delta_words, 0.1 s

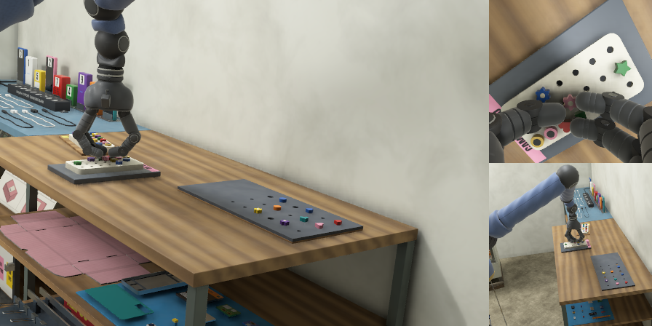R -289 388 1653, 0 100 0, -100 0 -2, 6, tips 0 -17 159, 15 14 160, -15 10 159. Base. Camera 429, 2 22 97, 100 -9 0

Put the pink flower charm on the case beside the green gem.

R down 2 close 2t500501499i500498499m500500500 B500500500
